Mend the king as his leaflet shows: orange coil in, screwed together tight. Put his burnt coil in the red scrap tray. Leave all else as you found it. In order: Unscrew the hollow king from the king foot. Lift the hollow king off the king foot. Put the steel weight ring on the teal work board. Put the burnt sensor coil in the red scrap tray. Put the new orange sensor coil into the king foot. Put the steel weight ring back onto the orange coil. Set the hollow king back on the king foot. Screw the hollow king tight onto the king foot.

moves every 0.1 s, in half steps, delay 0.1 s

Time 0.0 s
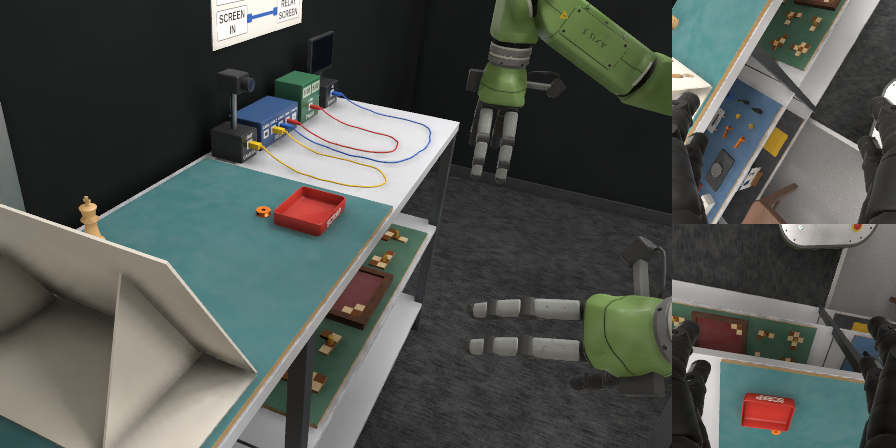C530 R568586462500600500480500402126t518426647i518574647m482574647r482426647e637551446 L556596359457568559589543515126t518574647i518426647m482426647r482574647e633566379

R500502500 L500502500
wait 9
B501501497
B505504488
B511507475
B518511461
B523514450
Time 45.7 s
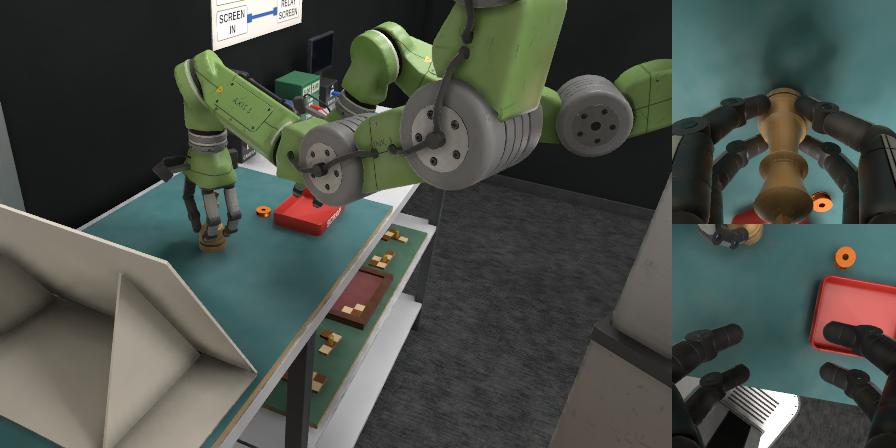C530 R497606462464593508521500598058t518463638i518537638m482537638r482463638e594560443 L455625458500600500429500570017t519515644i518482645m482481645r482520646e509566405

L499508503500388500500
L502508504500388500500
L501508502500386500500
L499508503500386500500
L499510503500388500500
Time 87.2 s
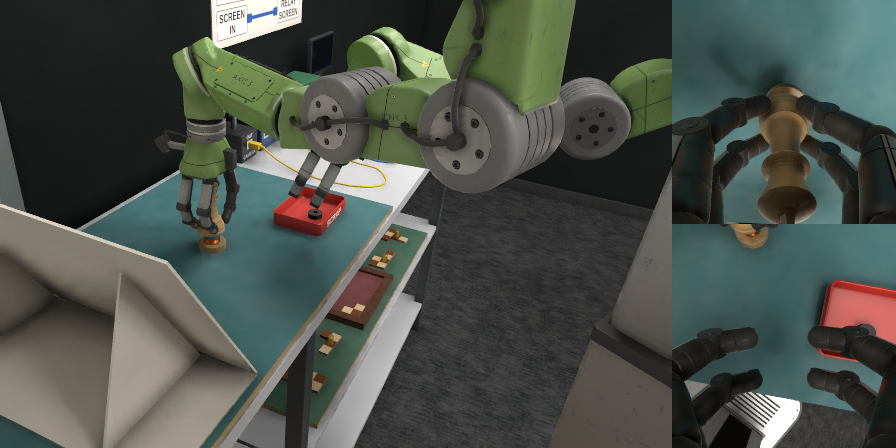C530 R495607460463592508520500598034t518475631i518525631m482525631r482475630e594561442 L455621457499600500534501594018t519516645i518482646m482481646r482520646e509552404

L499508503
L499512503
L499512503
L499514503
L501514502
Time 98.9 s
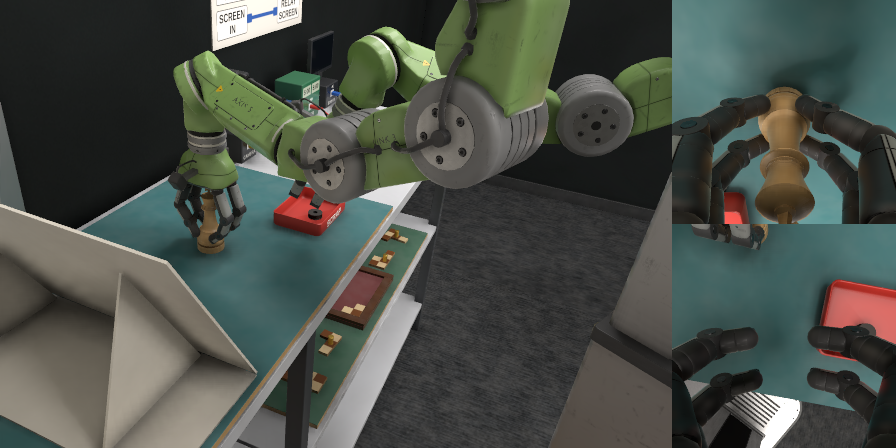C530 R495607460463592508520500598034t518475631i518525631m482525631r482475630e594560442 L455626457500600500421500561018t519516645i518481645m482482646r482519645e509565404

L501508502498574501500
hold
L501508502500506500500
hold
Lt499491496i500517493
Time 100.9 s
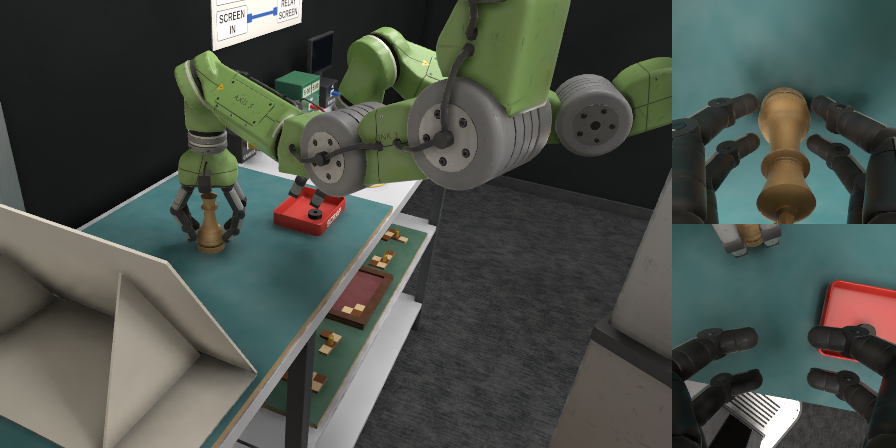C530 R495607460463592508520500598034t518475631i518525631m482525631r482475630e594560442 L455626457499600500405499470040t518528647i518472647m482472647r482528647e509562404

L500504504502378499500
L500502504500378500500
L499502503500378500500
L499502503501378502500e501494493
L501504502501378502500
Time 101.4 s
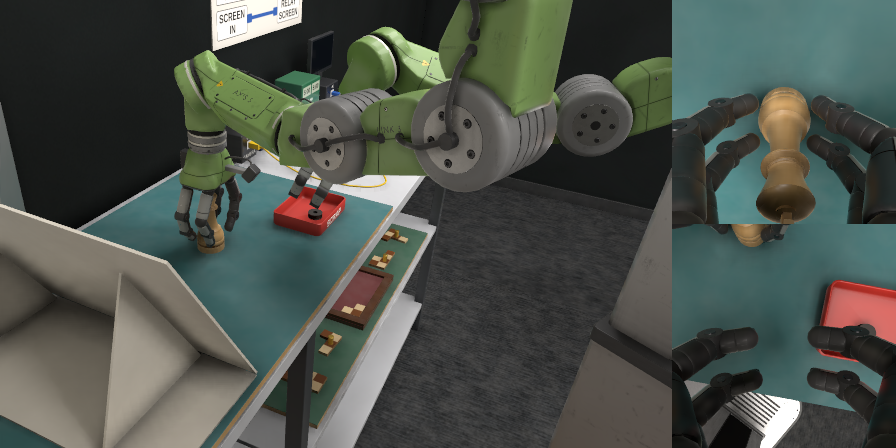C530 R495607460463592508520500598034t518475631i518525631m482525631r482475630e594560442 L455625457499600500482500402040t518528647i518472647m482472647r482528647e509558404

L502504504500378500500
L500502504502376499500
L499502503502376499500
L499504503500376500500
L499502503500378500500
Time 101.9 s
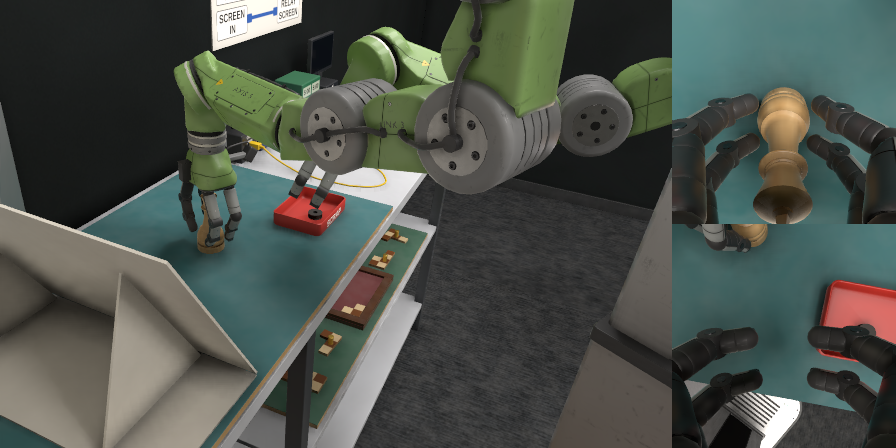C530 R495607460463592508520500598034t518475631i518525631m482525631r482475630e594560442 L455626457500600500578500438040t518528647i518472647m482472647r482528647e508555405

L501502502501378502500
L501502502501378502500
L502504504500378500500
L500502504500378500500e498490496
L499504503500378500500
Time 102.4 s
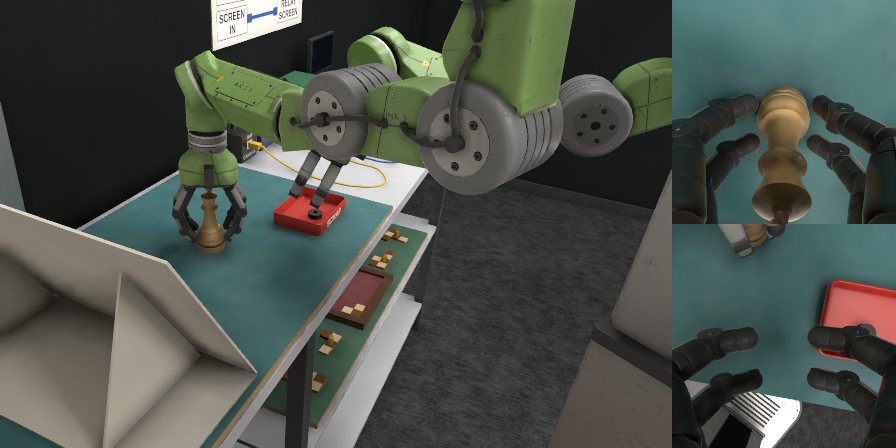C530 R495607460463592508520500598034t518475631i518525631m482525631r482475630e594560442 L455626457500600500592500540040t518528647i518472647m482472647r482528647e508551405

L499504503500376500500
L501504502500384500500
L502502504501426502500
L502502504500470500500
L499502503
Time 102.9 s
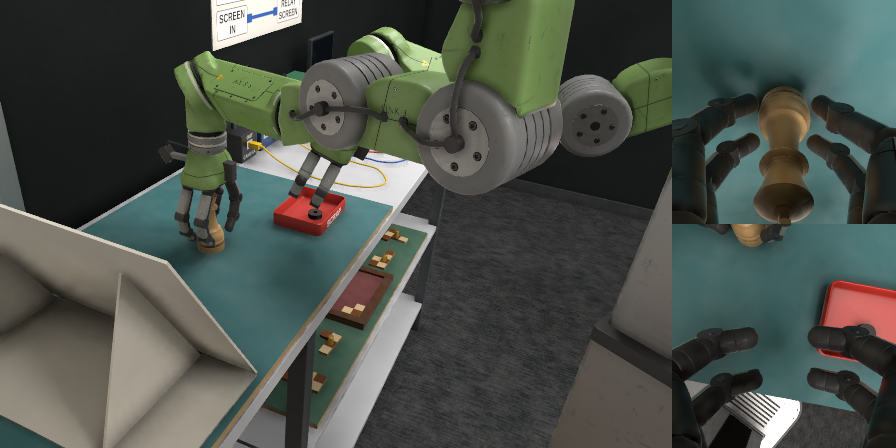C530 R495607460463592508520500598034t518475631i518525631m482525631r482475630e594560442 L455626457500600500538500593040t518528647i518472647m482472647r482528647e508548405

hold
hold
hold
Lt500494500i500506500m500505500r500495500
Lt500488500i500511500m500511500r500489500
Lt500488500i500512500m500512500r500488500
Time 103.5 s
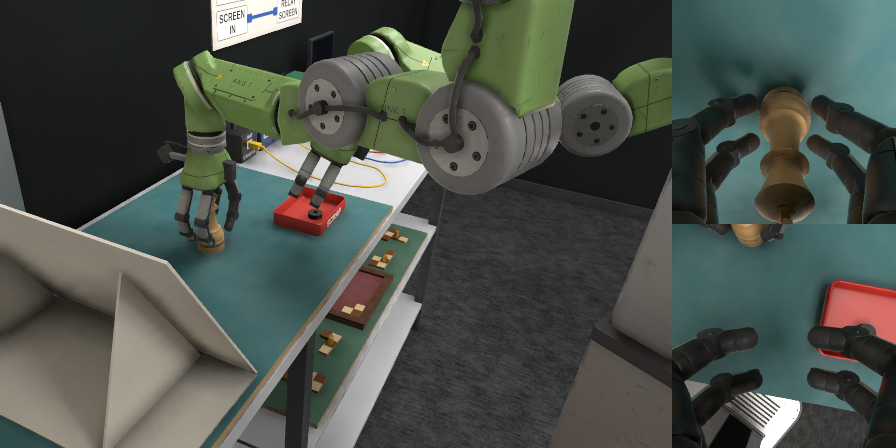C530 R495607460463592508520500598034t518475631i518525631m482525631r482475630e594560442 L455626457500600500538500593035t518525647i518474647m482474647r482526647e508548405

Lt500497499i500504499m500503499r500496499
Lt500495497i500509496m500508497r500492497
L502506504t500491495i500515493m500514494r500487494
L502508504i500514495m500513496
Lt500493497
Lt500492497i500516494m500514495r500485495
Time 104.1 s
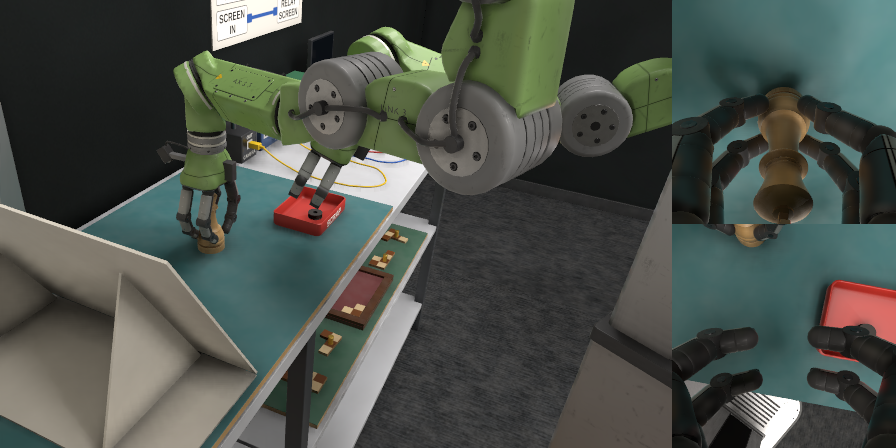C530 R495607460463592508520500598034t518475631i518525631m482525631r482475630e594560442 L455626457500600500538500593021t519517645i518481646m482481646r482519646e508548405

L499510503t500490497i500518493m500516494r500483494
L499510503498524501500t500489496i500520492m500518493r500481493
L501508502498568501500
L501508502500604500500
L499508503499618498500
L499508503499618498500
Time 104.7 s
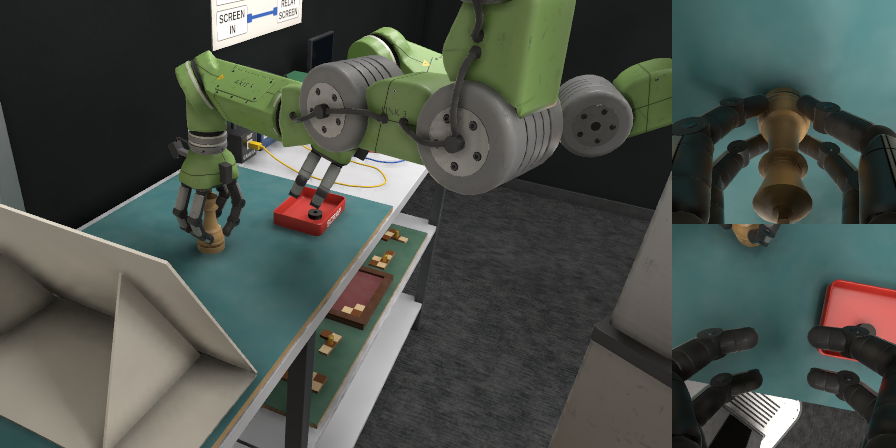C530 R495607460463592508520500598034t518475631i518525631m482525631r482475630e594560442 L455626457499600500578501562020t519517645i518481646m482481646r482519646e508550405

L502508504500618500500
L501508502500618500500
L501508502498618501500
L499508503497618499500
L499508503497620499500
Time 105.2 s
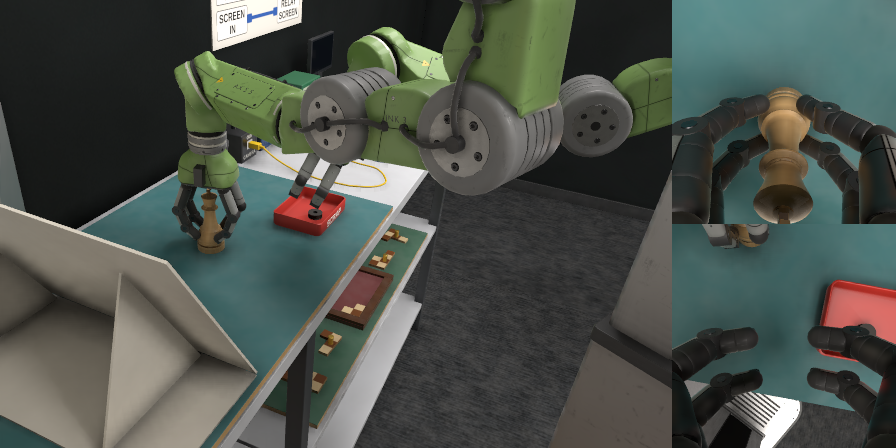C530 R495607460463592508520500598034t518475631i518525631m482525631r482475630e594560442 L455626457499600500594501465020t519516645i518481646m482481646r482519646e508554405

L501508502499618498500
L501508502500618500500
L501510502500618500500
L501510502498620501500
L499508503497620499500
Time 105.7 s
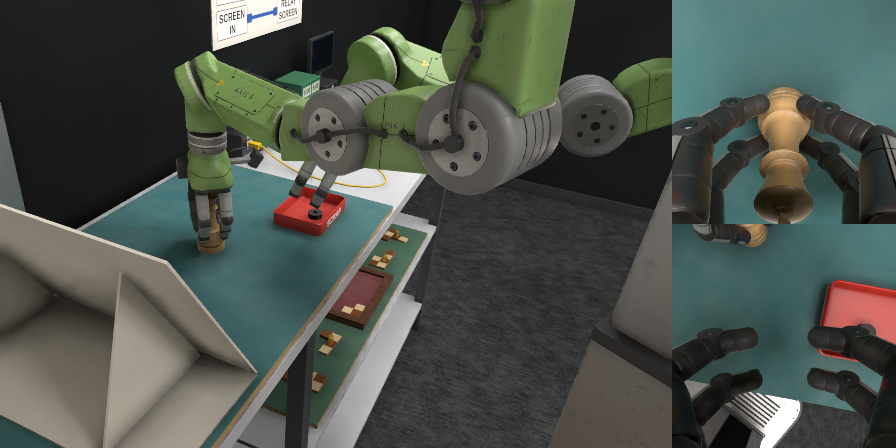C530 R495607460463592508520500598034t518475631i518525631m482525631r482475630e594560442 L455626457499600500518501402020t519517645i518481646m482482646r482519646e509557404

L499508503497618499500
L499510503497620499500
L501510502498620501500
L501508502498620501500
L501508502498618501500
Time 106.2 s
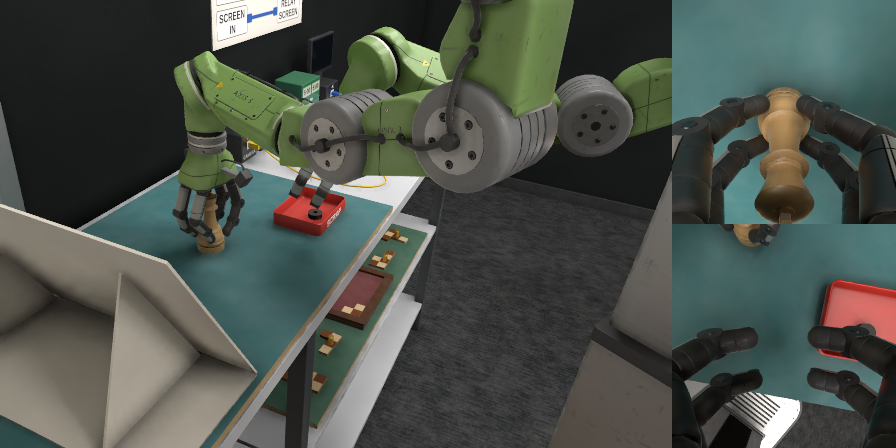C530 R495607460463592508520500598034t518475631i518525631m482525631r482475630e594560442 L455626457499600500424499435020t519517645i518481646m482482646r482520646e509560404

L501510502497618499500
L501510502497620499500
L501508502497618499500
L501508502500618500500
L501510502500620500500
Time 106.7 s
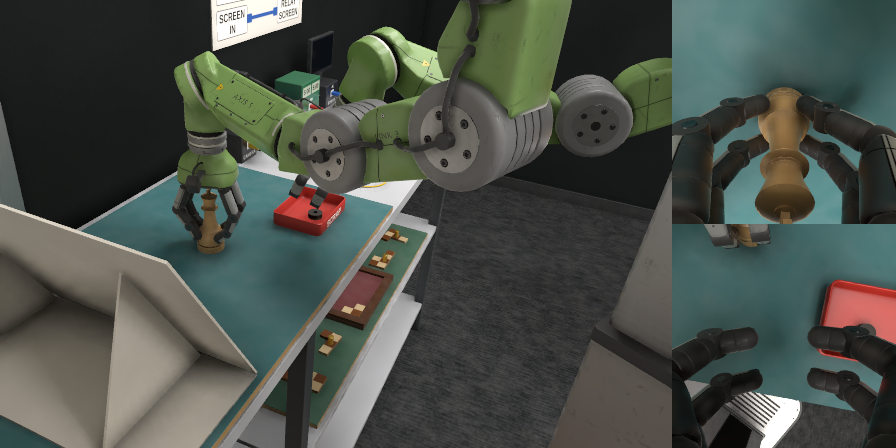C530 R495607460463592508520500598034t518475631i518525631m482525631r482475630e594560442 L455626457500600500405500532019t519517645i518481646m482482646r482520646e509563404

L501510502498620501500
L502508504498594501500
L502508504499550498500
hold
L501508502
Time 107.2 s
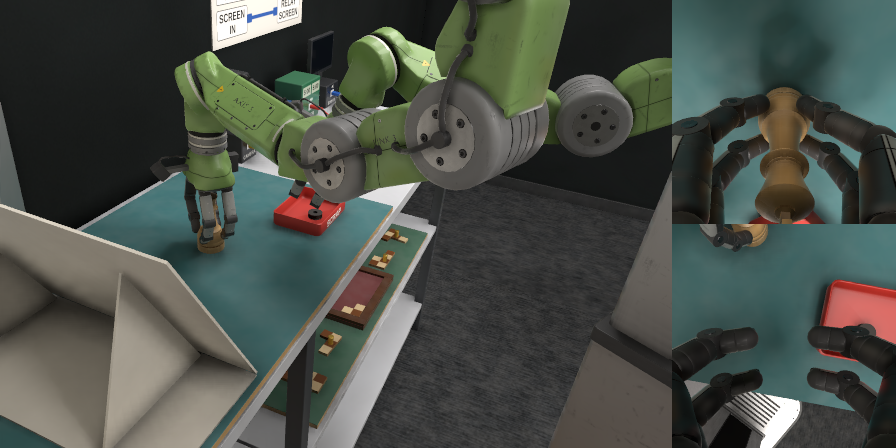C530 R495607460463592508520500598034t518475631i518525631m482525631r482475630e594560442 L455626457500600500452500587019t519517645i518481646m482482646r482519646e509564404

hold
L501508502498498501500t499491497i500517493m500515494r500483493
L501504502498496501500t499499499i500507497m500506497r500493497
L501502502500492500500t499508501i500495500m500495500r500504500
L501502502500492500500t499511502i500491501m500491501r500508501
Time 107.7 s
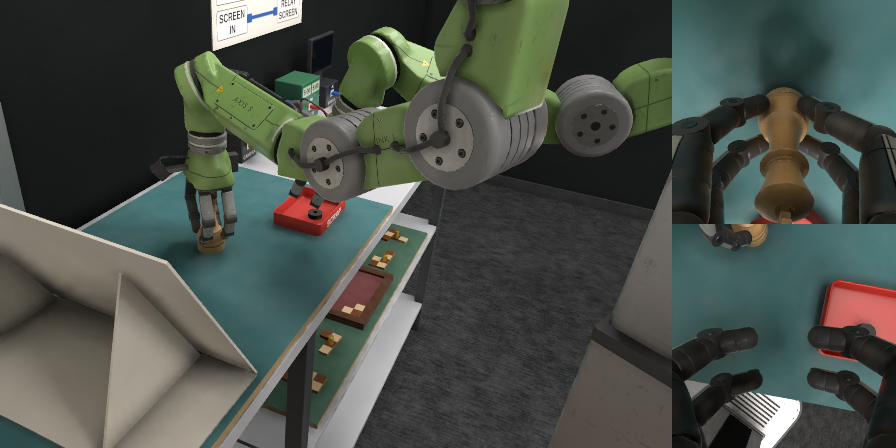C530 R495607460463592508520500598034t518475631i518525631m482525631r482475630e594560442 L455626457500600500449500586022t519519645i518481646m482481645r482520646e509564404

L499502503500490500500t500511502i500490501m500489502r500510501
L499504503500490500500t500506501m500492501
L500502504500486500500t500502500i500497500m500497500r500503500
L500502504500478500500
L500502504500454500500t500499500r500499500
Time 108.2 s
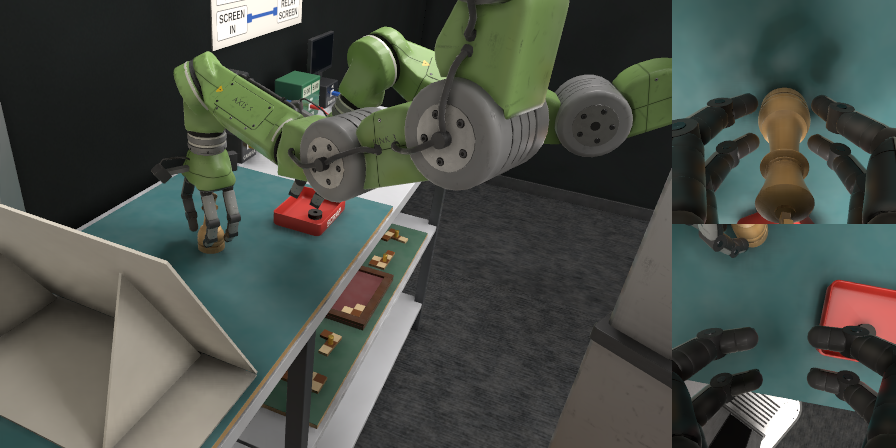C530 R495607460463592508520500598034t518475631i518525631m482525631r482475630e594560442 L455626458500600500439500579041t518529647i518471647m482471646r482529647e509564404

L501504502500416500500i500501500
L501504502500388500500
L501504502500380500500
L499502503500378500500
L499502503500376500500
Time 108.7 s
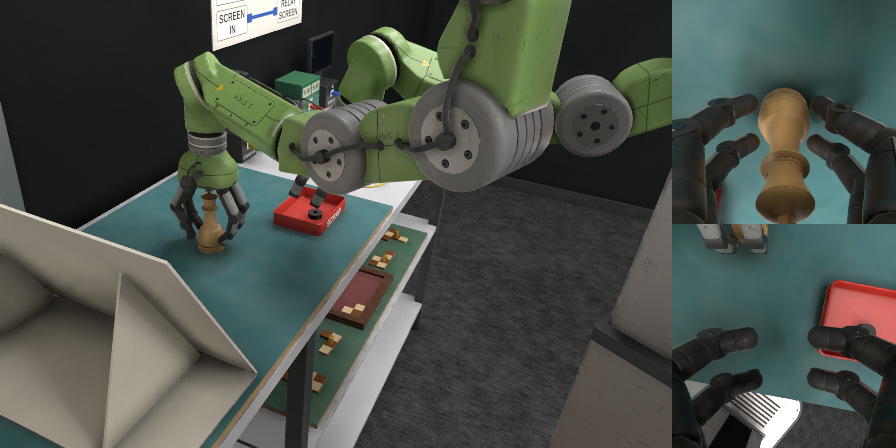C530 R495607460463592508520500598034t518475631i518525631m482525631r482475630e594560442 L455626457500600500400500501040t518528647i518472647m482472646r482528647e509561404

L500502504500376500500
L502504504500378500500
L502504504500378500500
L499504503500376500500
L499502503500376500500
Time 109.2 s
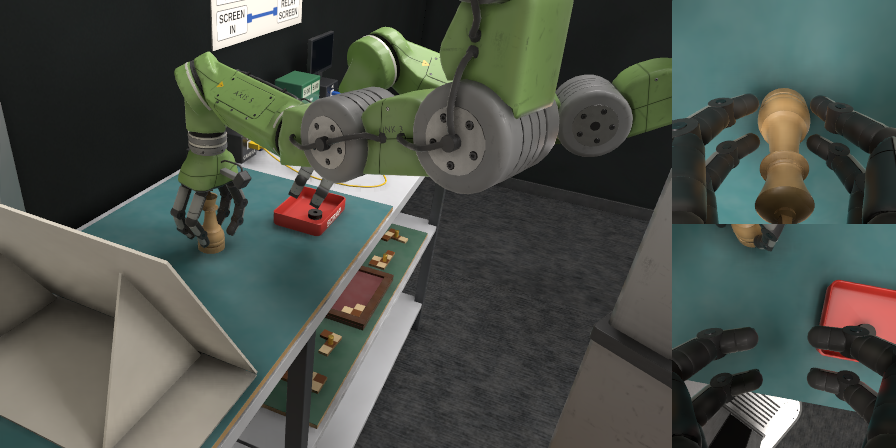C530 R495607460463592508520500598034t518475631i518525631m482525631r482475630e594560442 L455626457500600500453500412039t518528647i518472647m482472646r482528647e509557404

L499502503500378500500
L499502503501378502500
L499502503501376502500
L502502504500376500500
L502504504500378500500e500490496
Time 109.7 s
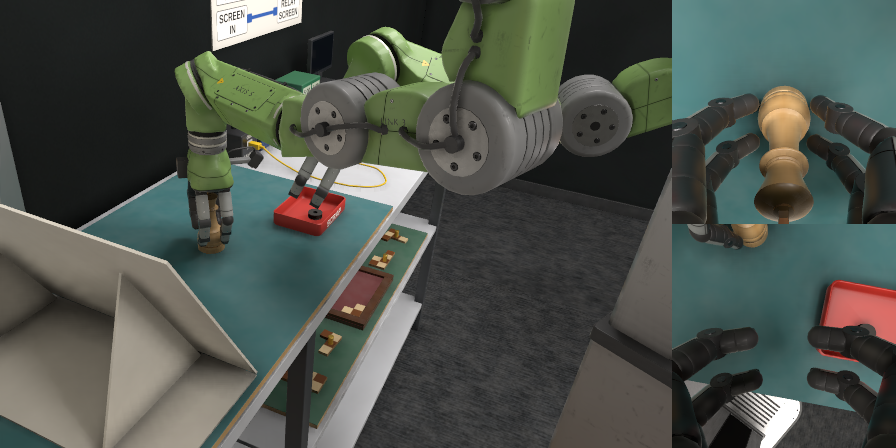C530 R495607460463592508520500598034t518475631i518525631m482525631r482475630e594560442 L455626457499600500556500417039t518528647i518472647m482472646r482528647e508553405

L499504503500376500500
L499504503500378500500
L499502503501378502500
L502502504501378502500
L501502502501376502500
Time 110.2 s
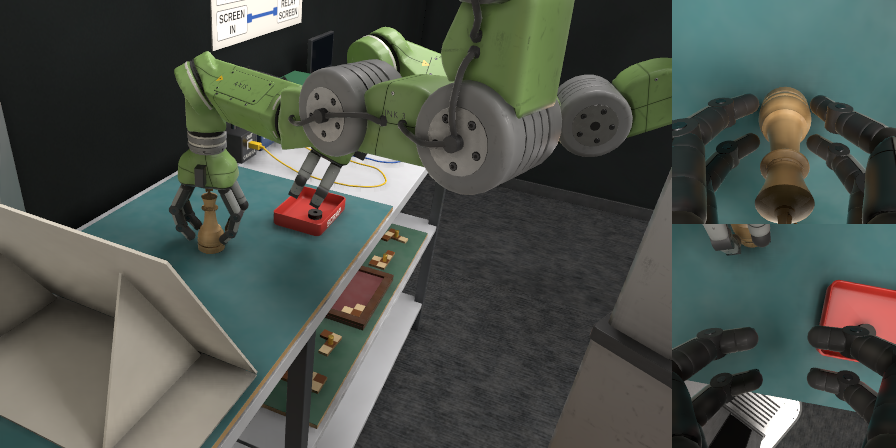C530 R495607460463592508520500598034t518475631i518525631m482525631r482475630e594560442 L455626457499600499599501511039t518528647i518472647m482472646r482528647e508550405

Re497496499 L499502503500376500500e501502493
L499504503500376500500
L500504504500378500500
L500502504501404502500
L501502502501450502500
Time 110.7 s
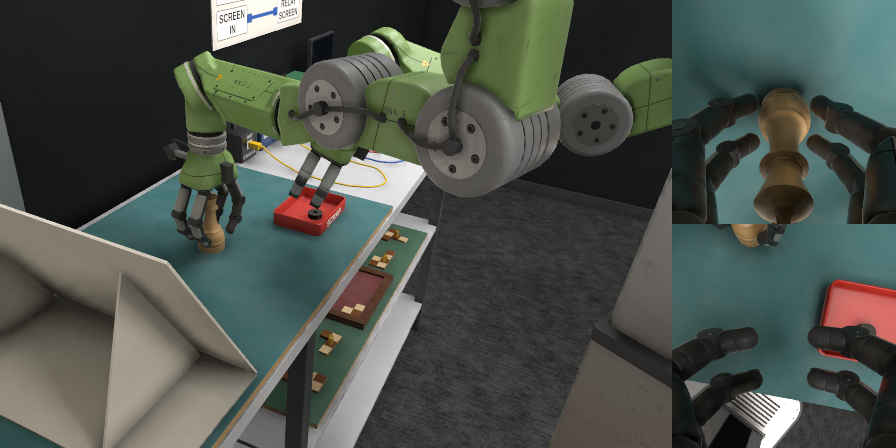C530 R495607460463593508520500598034t518475631i518525631m482525631r482475630e594560442 L455626457500600500542501591039t518528647i518472647m482472646r482528647e508548405

Le503510492
hold
Le500510496
hold
hold
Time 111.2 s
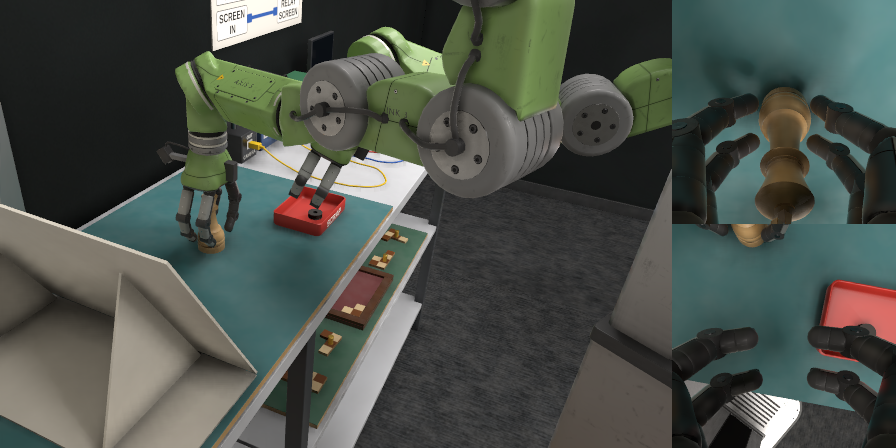C530 R495607460463592508520500598034t518475631i518525631m482525631r482475630e594560442 L455626457499600500536500593039t518528647i518472647m482472646r482528647e508549405

hold
Lt500494500i500506500m500505500r500494500
Lt500488500i500511500m500511500r500489500
Lt500488500i500512500m500512500r500488500
Lt500494500i500505500m500506500r500495500
Lt500498499m500501499r500498499
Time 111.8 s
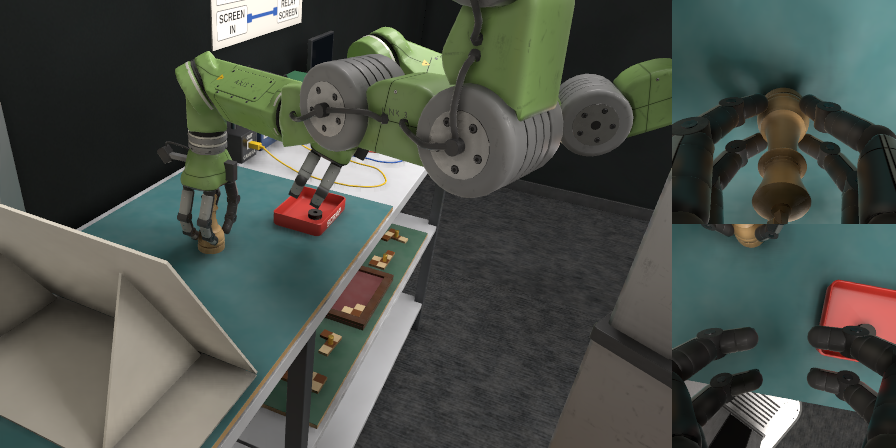C530 R495607460463592508520500598034t518475631i518525631m482525631r482475630e594560442 L455626457499600500536500593023t518519648i518480647m482479647r482520647e508549405

L499506503t500492497i500510496m500510496r500490496
L499508503t500487494i500519492m500518493r500482493
Lt500484493i500523490m500522491r500478491
Li500521491
L502508504m500521492
hold
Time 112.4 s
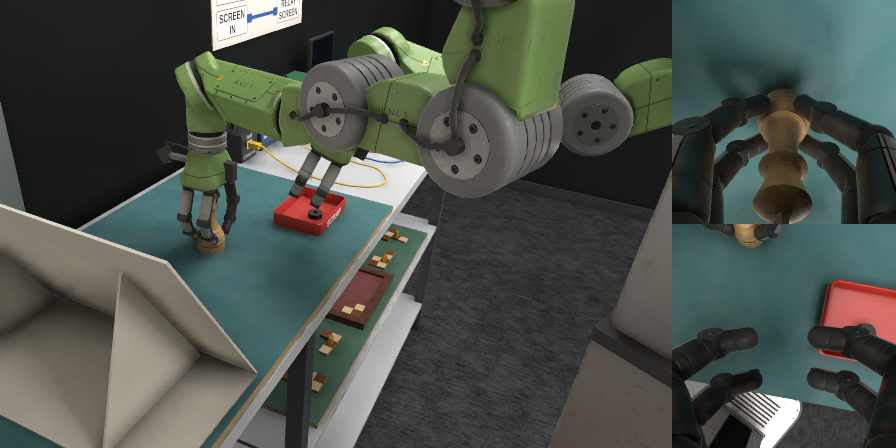C530 R495607460463592508520500598034t518475631i518525631m482525631r482475630e594560442 L455626457499600500536501593017t519514645i518482646m482480646r482519646e508549405

hold
L502510504499524498500
L502510504499568498500
L501508502499604498500
L501508502500616500500
L501508502498618501500
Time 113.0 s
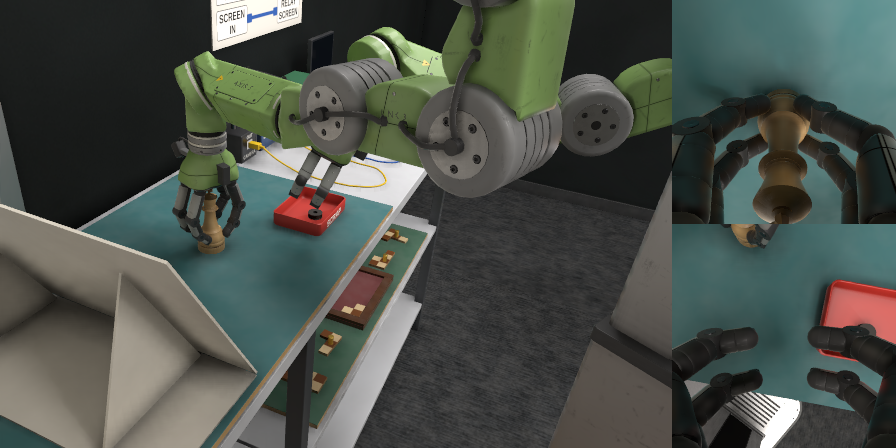C530 R495607460463592508520500598034t518475631i518525631m482525631r482475630e594560442 L455626457499600500582501557016t519514645i518482646m482480646r482519646e508551405

L501508502497620499500
L499508503497620499500
L499508503499620498500
L501508502499618498500
L501510502497618499500
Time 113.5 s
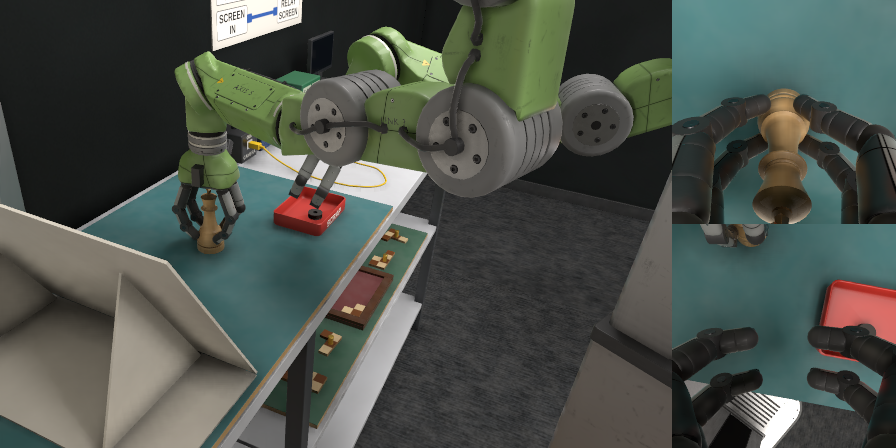C530 R495607460463592508520500598034t518475631i518525631m482525631r482475630e594560442 L455626457500600500591500458016t519514645i518482646m482480646r482519646e508554405

L499508503498618501500
L499508503498618501500
L499508503499620498500
L499508503497620499500
L501508502498618501500
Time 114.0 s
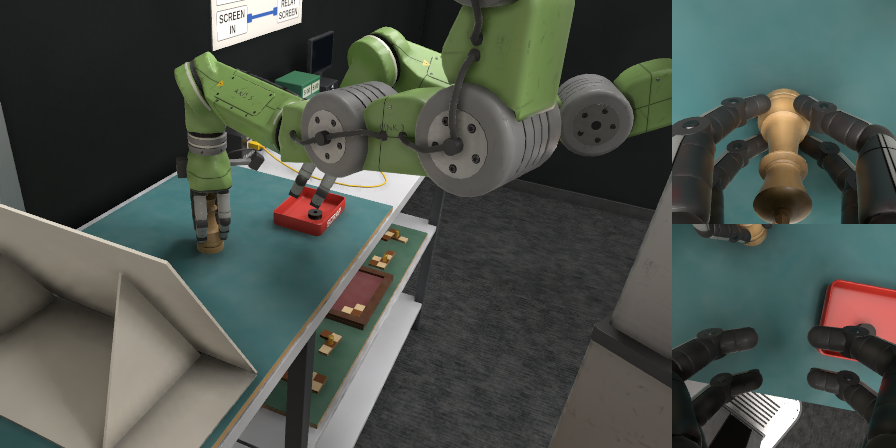C530 R495607460463592508520500598034t518475631i518525631m482525631r482475630e594560442 L455626457500600500510500400016t519514645i518482646m482480646r482519646e509557404

L502508504498620501500
L502508504497620499500
L502508504497620499500
L502508504500618500500
L502510504500618500500
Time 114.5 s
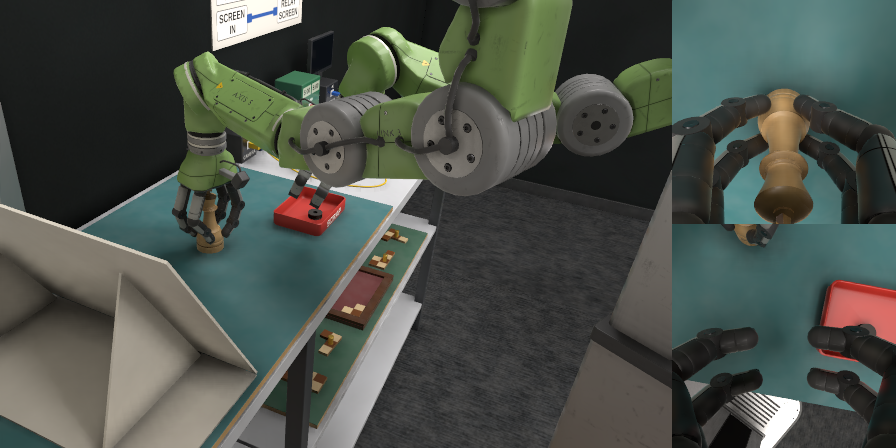C530 R495607460463592508520500598034t518475631i518525631m482525631r482475630e594560442 L455626457499600500419500441016t519514645i518482646m482481646r482519646e509560404

L502510504497620499500
L502508504497620499500
L502508504498620501500
L503510501500618500500
L503510501500618500500
